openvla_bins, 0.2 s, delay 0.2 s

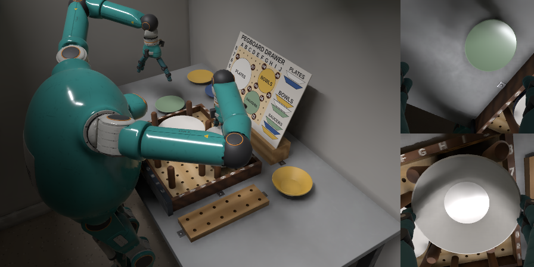R 82 14 1315, 4 77 63, 30 59 -74, 126, tips 0 -77 145, 12 72 146, -12 71 145. L -203 -265 1640, 1 78 63, 84 33 -43, 126, tips 0 83 141, 12 -82 142, -12 -82 142. Base. Camera 974, -2 -78 -62

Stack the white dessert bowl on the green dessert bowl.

128 137 135 128 128 128 237 128 128 128 128 128 128 128 128 128 128 128 128 128 128 128 255 128 128 128 128 128 128 128 128 128 128 128 128
